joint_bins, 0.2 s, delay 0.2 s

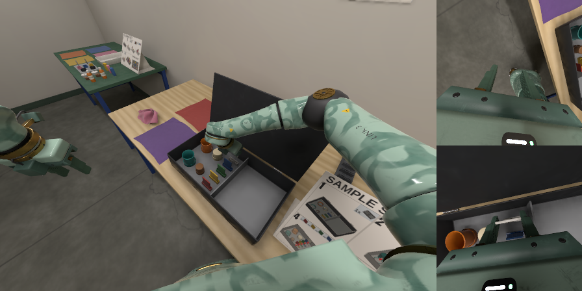R joints 90 18 -116 85 -149 100 101, 536 -179 109, 30 -45 -84, -82 -57 2, 44. L joints 110 71 -105 119 -122 94 15, 431 335 261, 17 -2 -99, -8 -100 0, 50. Torso joints 379. Base. Head -12 48. Camera 129 -16 614, 65 -14 -74, -21 -98 0

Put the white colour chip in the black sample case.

125 127 128 125 127 126 128 90 128 128 128 128 128 128 128 115 128 128 128 128 128 128
